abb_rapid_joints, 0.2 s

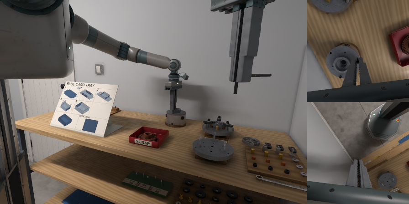R joints 115 71 -104 132 -78 92 -123, 426 -358 371, 0 0 -100, -6 100 0, 4. L joints 74 45 -90 83 80 -77 161, 661 341 120, 0 0 -100, -85 -53 0, 9. Torso joints 897. Base. Camera 167 -599 390, 35 91 -21, 93 -36 1
T_ROB_R: MoveAbsJ [114.6,71.0,-104.2,132.3,-78.2,91.6,-123.3], vmax, fine, tool0;
T_ROB_R: g_MoveTo 4.4;
T_ROB_L: MoveAbsJ [73.7,45.5,-90.0,83.2,79.7,-76.9,160.6], vmax, fine, tool0;
T_ROB_L: g_MoveTo 8.8;
Set_torso [897.3];
Set_base [0.0,0.0,0.0];

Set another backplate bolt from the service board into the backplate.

T_ROB_R: g_MoveTo 0.0;
T_ROB_L: MoveAbsJ [73.4,45.3,-90.0,82.8,79.5,-76.6,161.0], vmax, fine, tool0;
T_ROB_L: g_MoveTo 0.0;
